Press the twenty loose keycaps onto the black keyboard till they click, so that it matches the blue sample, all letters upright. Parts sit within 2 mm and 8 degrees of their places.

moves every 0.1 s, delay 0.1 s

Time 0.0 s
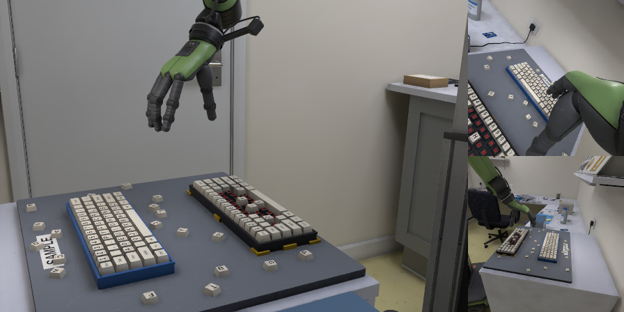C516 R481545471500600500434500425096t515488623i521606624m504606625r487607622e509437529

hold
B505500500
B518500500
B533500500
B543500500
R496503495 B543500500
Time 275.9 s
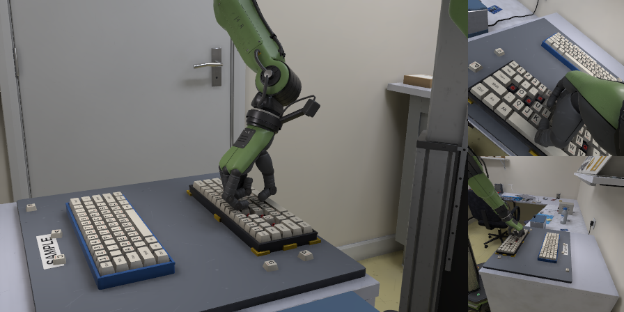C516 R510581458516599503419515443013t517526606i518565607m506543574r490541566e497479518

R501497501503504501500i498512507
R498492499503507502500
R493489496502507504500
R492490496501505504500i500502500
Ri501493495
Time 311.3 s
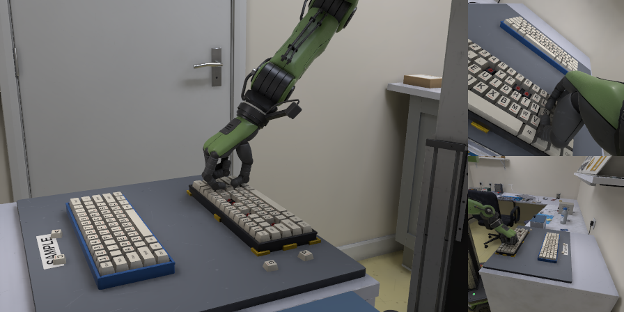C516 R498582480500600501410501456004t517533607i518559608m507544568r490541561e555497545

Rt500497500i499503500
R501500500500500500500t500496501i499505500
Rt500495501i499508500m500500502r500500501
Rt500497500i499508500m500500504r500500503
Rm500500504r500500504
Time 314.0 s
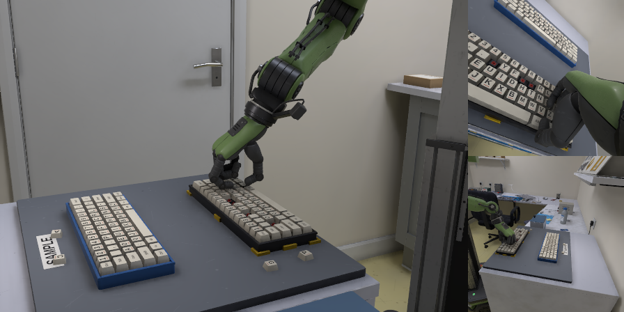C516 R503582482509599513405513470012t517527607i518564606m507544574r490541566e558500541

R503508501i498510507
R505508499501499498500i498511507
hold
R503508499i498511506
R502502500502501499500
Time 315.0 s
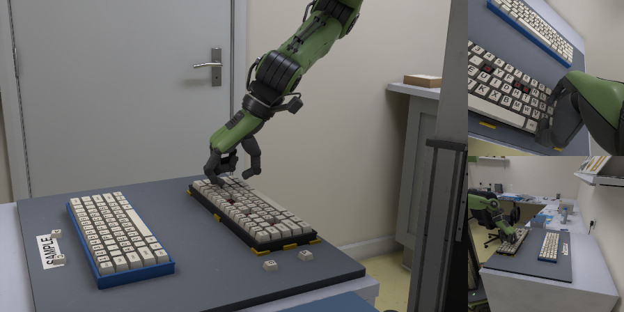C516 R501577481510598516404514474018t517526607i516576613m507544574r490541566e555500541

Ri501493496
hold
R500501499501499500500
R501500495502496499500
R504499490504492499500
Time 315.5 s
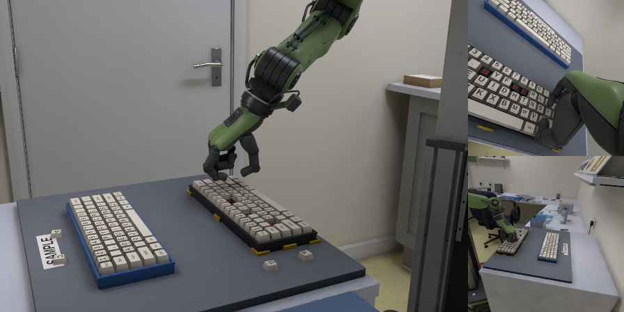C516 R501577481510598518405514474014t517526607i517567608m507544574r490541566e556501540

R506498485506488499500
R506497483508485498500
R506497482508484498500
R507497481508484497500
R508497481508484497500
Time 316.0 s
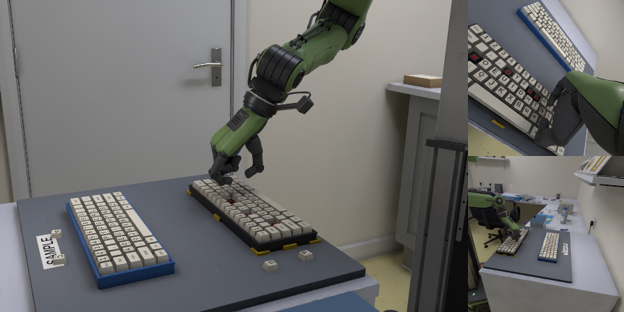C516 R504575474506595532414522453014t517526607i517567608m507544574r490541566e559507531

R507497481508484497500
R507497482508483497500
R507497482507483496500
R507497482507483496500
R507497482507483496500
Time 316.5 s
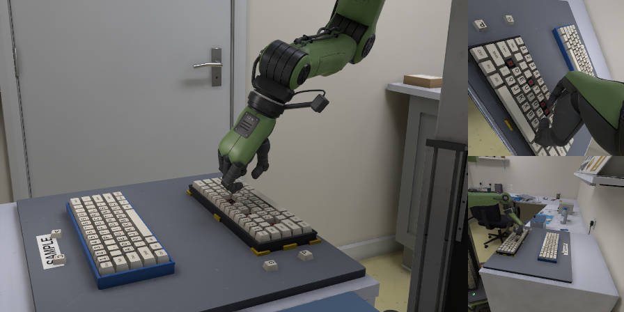C516 R508573465500589546434535433014t517526607i517567608m507544574r490541566e561514520

R507497482507483495500
R507496482506484495500
R506496483506484495500
R506497484506483495500
R506497484506483495500
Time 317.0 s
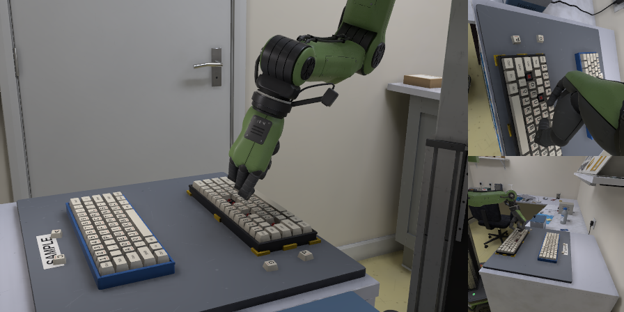C516 R511571456491583555460548422014t517526607i517567608m507544574r490541566e563517508

R507497484505483495500
R507497484505483494500
R506498485505483494500
R506498485505483494500
R506498485505484494500
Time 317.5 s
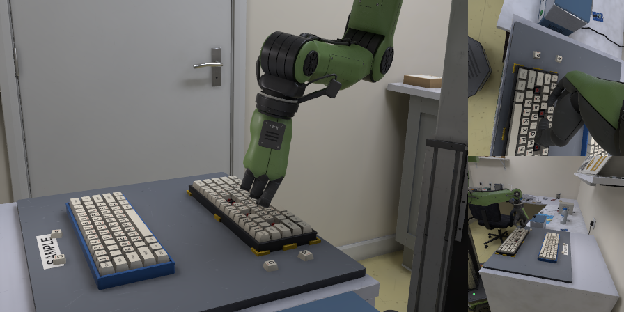C516 R513570448481579559492558419014t517526607i517567608m507544574r490541566e564519496

R506499486505484493500
R506499486504483493500
R506500486504483493500
R505500487504484493500
R505500488504484493500
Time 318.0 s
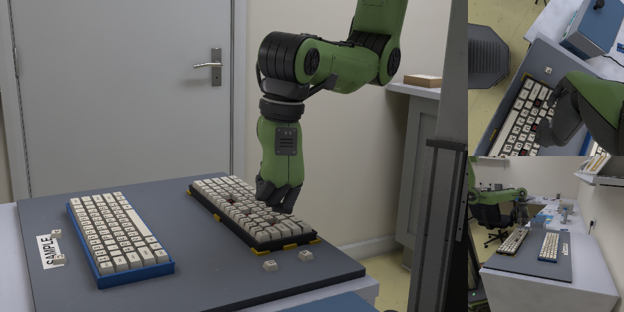C516 R516569440472577558524564427014t517526607i517567608m507544574r490541566e563519485

R505500489504484493500
R505501489504484492500
R505501489504484492500
R505501489503483492500
R505502490503483492500
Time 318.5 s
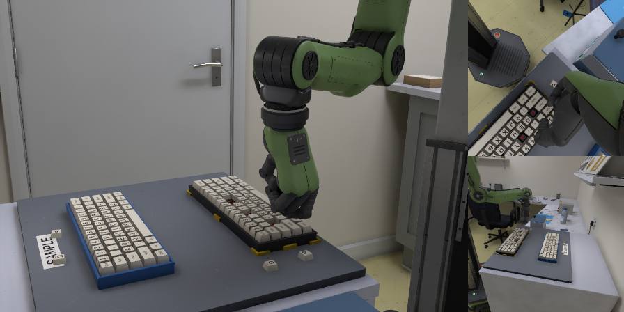C516 R518569434466577554554563444014t517526607i517567608m507544574r490541566e562518476

R504502491503484492500
R504503491503484491500
R505503491503484491500
R504503491502485491500
R504503492502485491500
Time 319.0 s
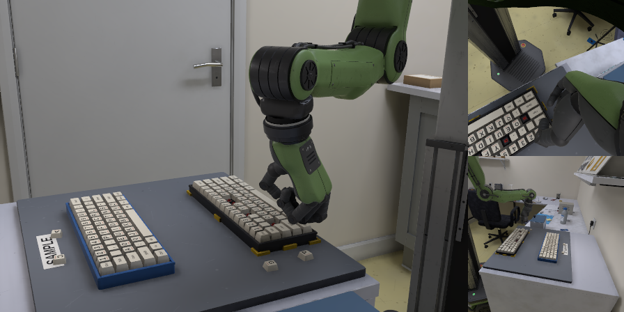C516 R521571429463580547577555468014t517526607i517567608m507544574r490541566e560516467

R504504492502484491500
R504504492502484490500
R504505493502484490500
R504505493501485490500
R505505493501485490500
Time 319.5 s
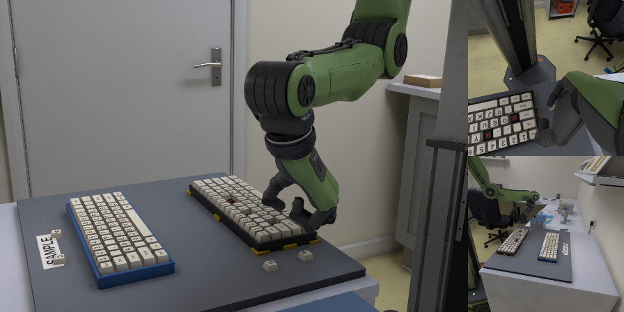C516 R522574425465585539591540495014t517526607i517567608m507544574r490541566e557513460

R505505494500485490500
R504504494500486490500
R503503496500491494500
R501501498500497498500
hold
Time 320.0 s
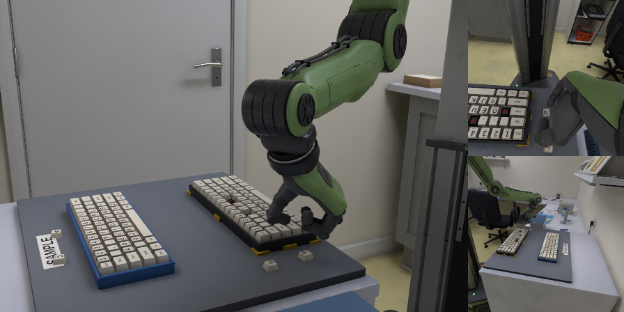C516 R524576422470590532595526516014t517526607i517567608m507544574r490541566e555511455

hold
R502502498500494496500
R504504496500487491500
R504505494499485489500
R504505495499485489500
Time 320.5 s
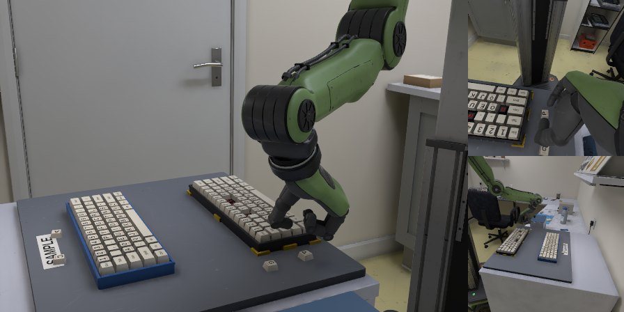C516 R526578420475593528594516530014t517526607i517567608m507544574r490541566e553508452

R504504496499486489500
R505504497499486489500
R505503498499488491500
R503502498499491493500
R502501498499495496500
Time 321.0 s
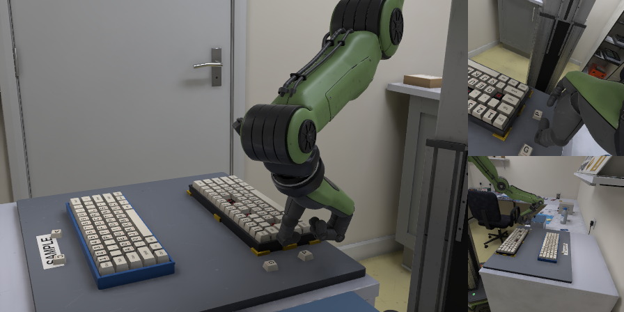C516 R528580419487597522586500551014t517526607i517567608m507544574r490541566e550504446

hold
hold
hold
R501507507
R501513512
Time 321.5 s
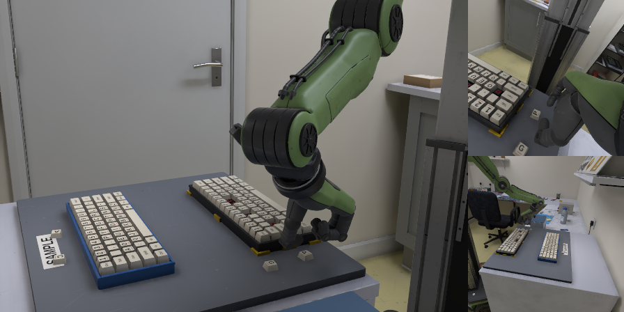C516 R529581419487597521585500552014t517526607i517567608m507544574r490541566e550504446

R501516512501500500500
R500514508
R500511503
R500506500
R500503500
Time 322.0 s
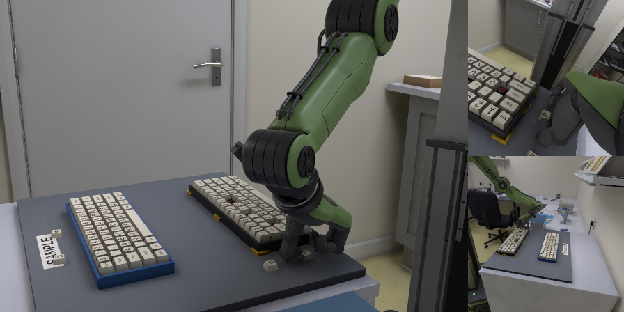C516 R529587423487597522585499552014t517526607i517567608m507544574r490541566e548503446

hold
R500500500
hold
hold
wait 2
R500500499
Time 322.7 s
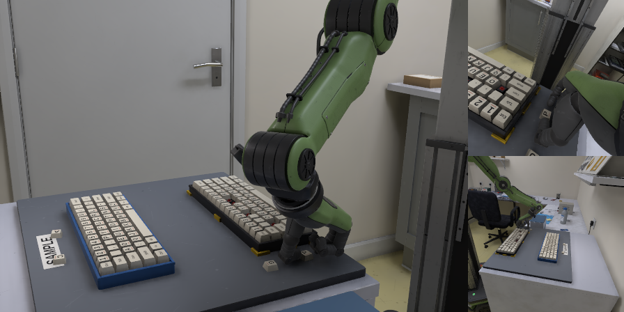C516 R529588423487597522585499552014t517526607i517567608m507544574r490541566e548503446

hold
hold
hold
Rt500501500i501495500
Rt500502500
Rt500503500i501494500
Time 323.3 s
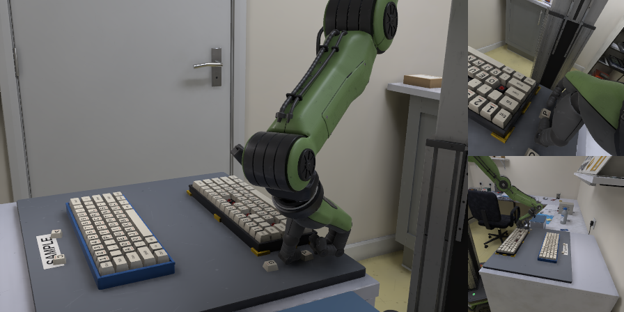C516 R529588423487597522585499552011t517528607i518564608m507544574r490541566e548503445

Rt500503500i500495500
Rt500503500i500495500
Rt500503500i500494500
Rt500503500i501494500
Rt500501499i500498499m500500499
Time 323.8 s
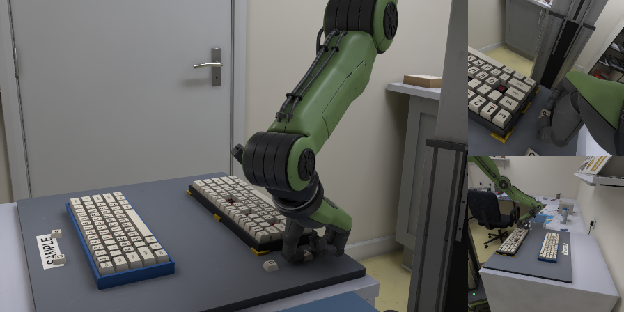C516 R529588423487597522585499552005t517531607i518558609m507544574r490541566e548503445

Ri500499498m500500498r500500498
Rt500501498m500500497
Rr500500498
hold
hold
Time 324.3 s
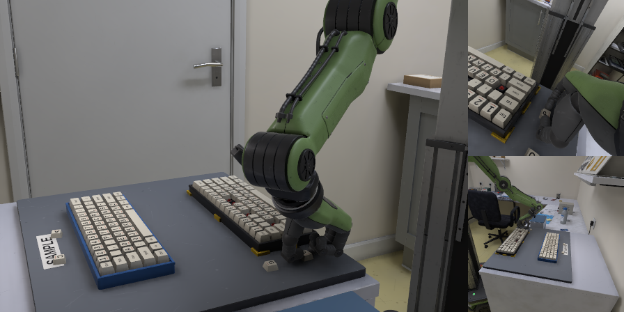C516 R529588423487597522585499552005t517531606i518558608m507544571r490541563e548503445

R500498500i500497498m500500499r500500499
R500497500501500499500m500500498r500500498
R500496500
R500494499502500499500m500500498r500501498
R501494500502500499500
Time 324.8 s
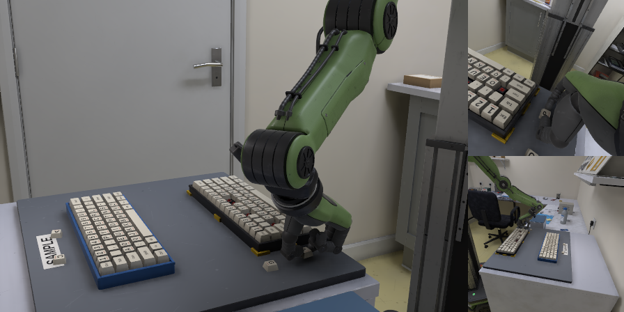C516 R529586423488596524585497552005t518531606i518558608m507544569r490541561e547503445

R500493500502500499500
hold
hold
R500500500
hold
R500499500501500500500
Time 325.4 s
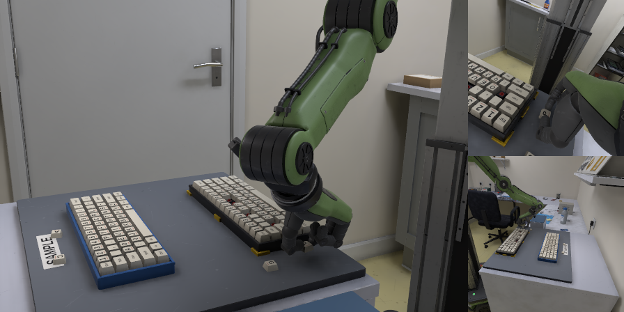C516 R529584423489596525585496552005t518531606i518558608m507544568r490542561e547502445

R500496500502500499500
R500492499503501499500
R498489499504504502500
R497489500505508506500
R496492501505511509500
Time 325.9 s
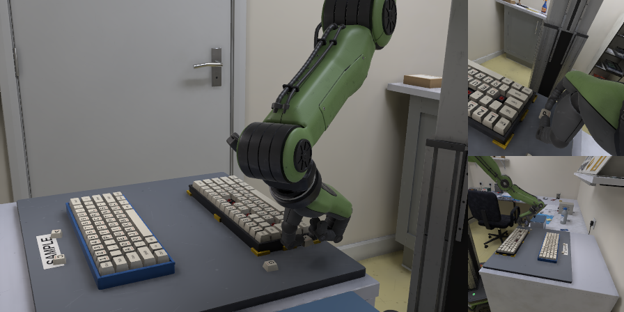C516 R528580423489595531587495548005t518531606i518558608m507544568r490542561e547502444

R495496500504513512500
R494498500503514513500
R494499501502514513500
R495499501502514512500
R495499501502514512500
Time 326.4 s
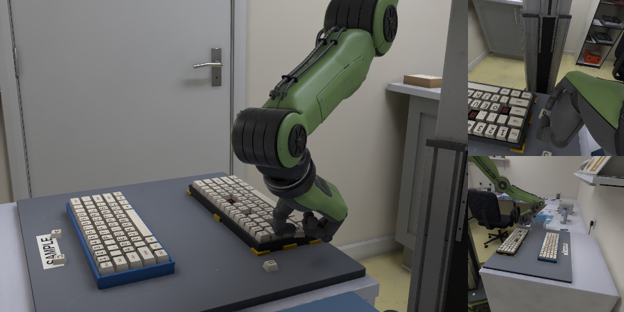C516 R525578423478589541596513525005t518531606i518558608m507544568r490542561e549505448

R494498500501514512500
R495498501501515512500
R495497502501515512500
R495497502501515511500
R495497502501515511500
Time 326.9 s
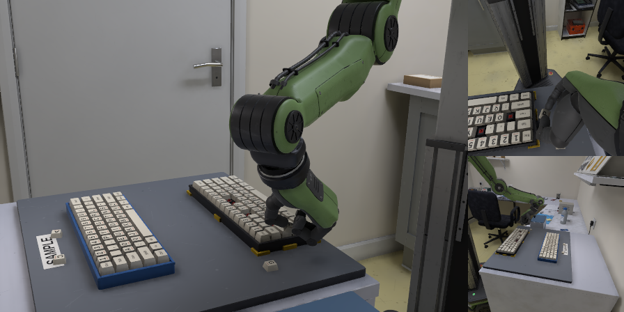C516 R522577424471582550594534499005t518531606i518558608m507544568r490542561e551508453

R495497502501515511500
R495498503500515511500
R494497503500516511500
R495497503500516510500
R495497503500516510500
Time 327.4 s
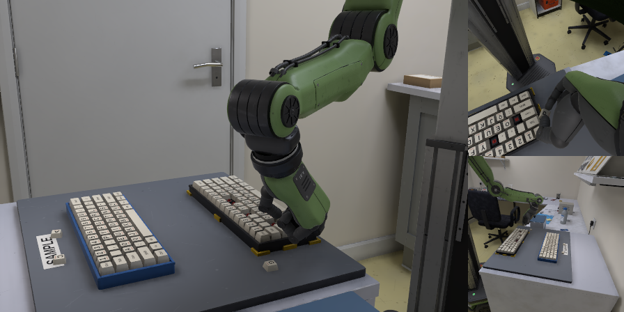C516 R519575426472575560579553470005t518531606i518558608m507544568r490542561e552511458

R495497504500516510500
R495497505500516509500
R495498505499516509500
R496498506499516509500
R495498506499517509500
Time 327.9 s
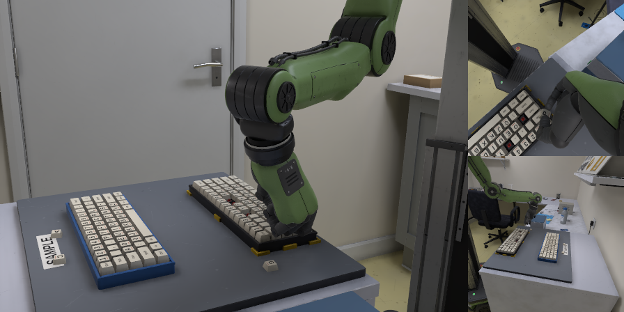C516 R517574429477572566559564451005t518531606i518558608m507544568r490542561e553513463

R495498507500517509500
R495498508500517508500
R495499508500517508500
R495499508499517508500
R495499509499517508500
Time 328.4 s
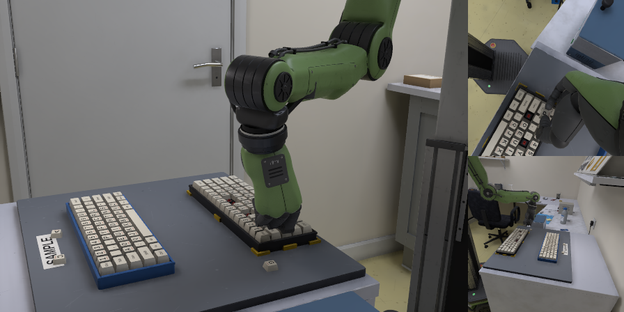C516 R515573433489569571530571436005t518531606i518558608m507544568r490542561e554515470

R496499511500517507500
R496499511500517507500
R495500511500517507500
R495500511500518507500
R496500512500518507500
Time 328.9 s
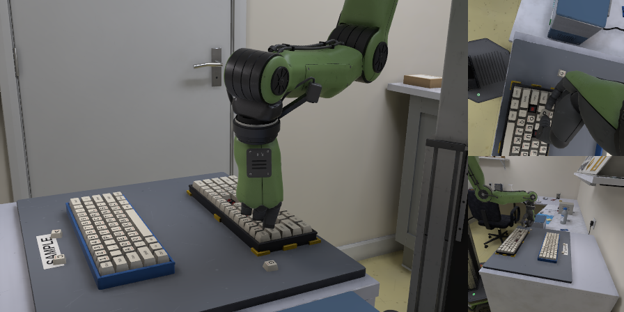C516 R513572438502569572498572431005t518531606i518558608m507544568r490542561e553517477

R496500513500517507500
R496500514501517506500
R496500514501518506500
R495500514501518507500
R496500515501518506500
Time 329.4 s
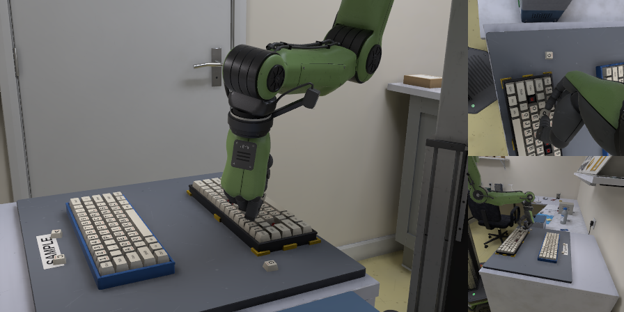C516 R511572446519570569463570439005t518531606i518558608m507544568r490542561e553517485

R496501515501517506500
R496501516501517506500
R497501516502518506500
R497501516502517506500
R498500510501510504500
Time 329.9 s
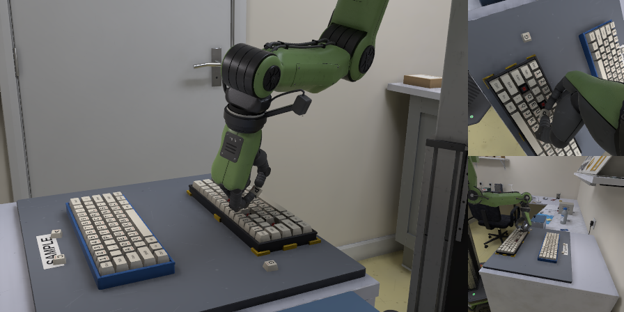C516 R510573454533572562438566457005t518531606i518558608m507544568r490542561e552517493

hold
hold
hold
R499501507501508502500
R498501515502515505500
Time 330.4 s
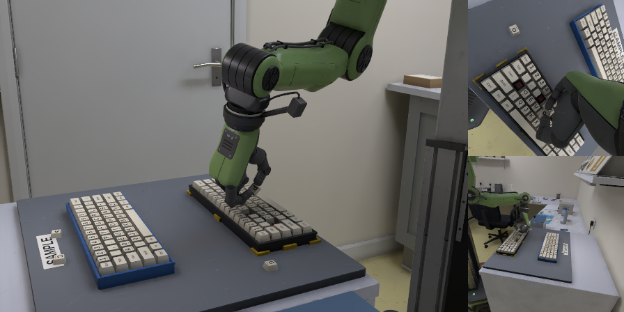C516 R510573455534572561435565460005t518531606i518558608m507544568r490542561e552517495

R498501518503518506500
R497501518503518506500
R498502518503518506500
R499502518503518506500
R499502519503517506500
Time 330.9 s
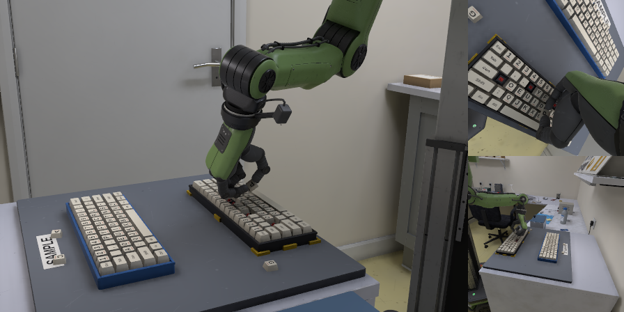C516 R509574464545573551420558488005t518531606i518558608m507544568r490542561e551516502

R499502519504517506500
R499502519504517507500
R499502519504517507500
R500502519504517507500
R501503520505517507500
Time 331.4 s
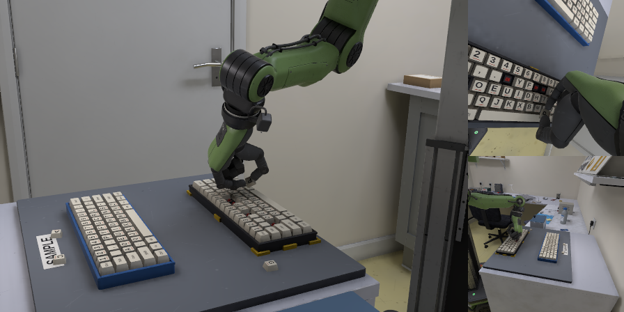C516 R509575474551576540414548518005t518531606i518558608m507544568r490542561e550514509

R501503520505517507500
R501503519505517507500
R502503520505517507500
R502502520506516507500
R502502519505516508500
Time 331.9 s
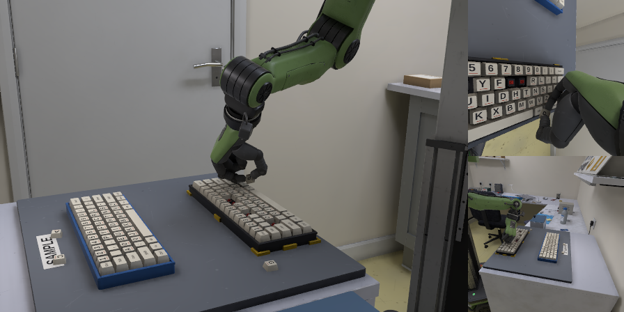C516 R509577484552580530420533549005t518531606i518558608m507544568r490542561e550513514

R502502518505515508500
R502501516505513507500
R501501513504510505500
R501501508503506503500
hold
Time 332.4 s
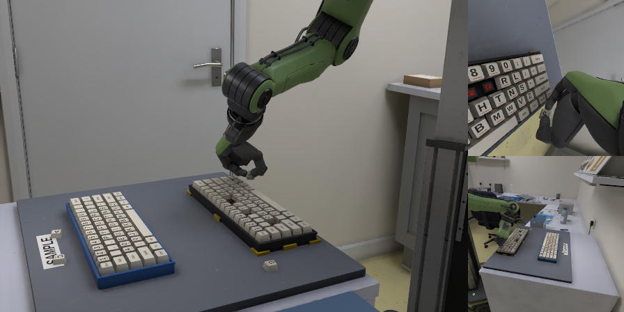C516 R510578492548584524431520569005t518531606i518558608m507544568r490542561e551512517

hold
hold
B500500503
B500500512
B500500527
B500500541
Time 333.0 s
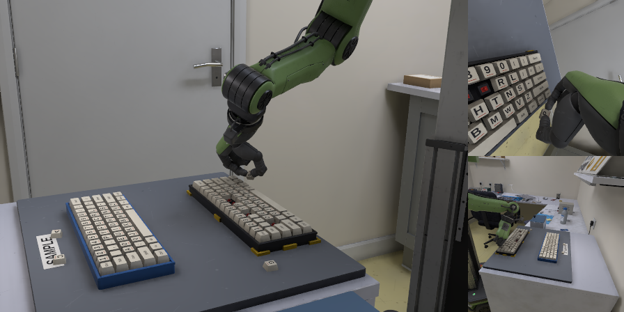C516 R510578490548584526430519569005t518531606i518558608m507544568r490542561e549512515

R500499498 B500500553
B500500562
R500500499 B500500569
B500500573
B500500574
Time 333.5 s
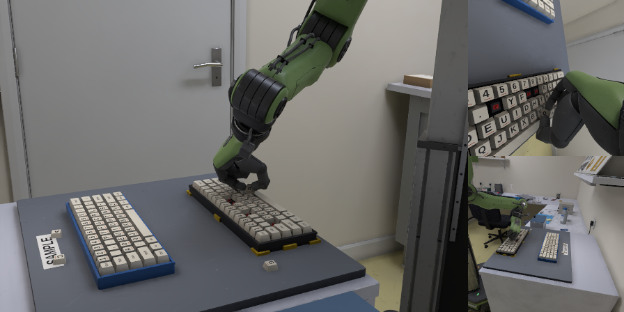C516 R510578465541584535416519551005t518531606i518558608m507544568r490542561e542512497

B500500574
R501500499499500500500 B500500570
B500500564
R500500501500500500500 B500500554
B500500543
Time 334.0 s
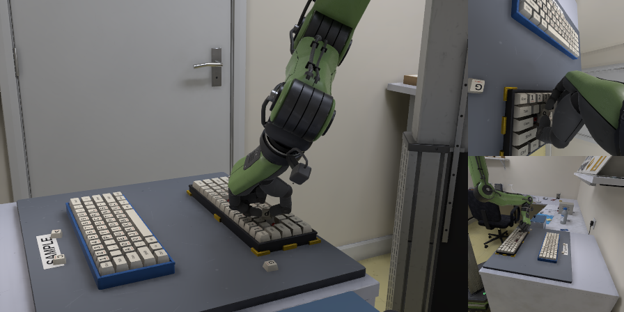C516 R516578437530584544406519528005t518531606i518558608m507544568r490542561e540512478

B500500530
B500500516
R500500501
hold
hold
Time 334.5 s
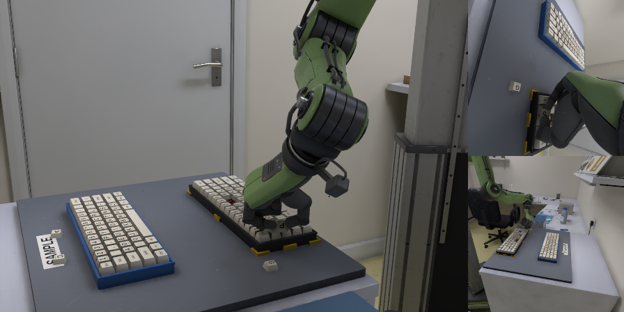C516 R520578430527584547404519521005t518531606i518558608m507544568r490542561e540512474

hold
hold
R499499502498503503500
R497498505497506506500
R494498507495509508500
